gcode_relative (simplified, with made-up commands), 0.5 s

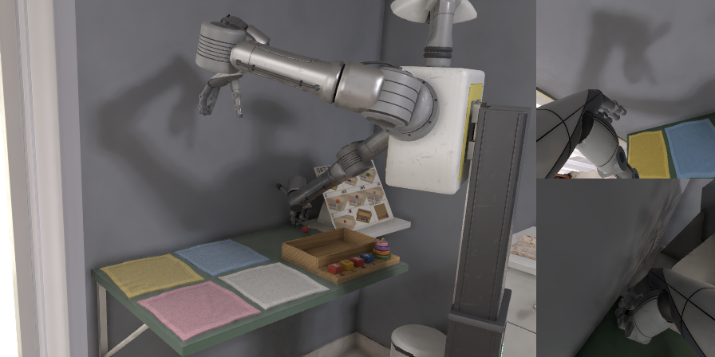R 700 -616 16, 30 -5 -95, -18 -98 0, 0, tips 18 48 130, 25 57 134, 6 57 131, -11 44 65. L 675 -17 528, 0 0 -100, -100 0 0, 104, tips 9 10 133, 25 -112 135, 6 -113 135, -11 -113 131. Base. Camera -195 1266 669, 47 -86 -22, -87 -49 4

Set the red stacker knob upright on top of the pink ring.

T1 G91 G1 X-2.0 Y2.6 Z-0.4 A0.2 B0.2 C0.0 S8.7
T1 M100 (thumb) -1.0 -11.1 5.0
T1 M100 (index) 0.9 10.0 2.4
T1 M100 (middle) 0.6 6.2 2.7
T1 M100 (ring) 0.0 -0.6 3.5
T2 G91 G1 X-0.4 Y0.3 Z0.2
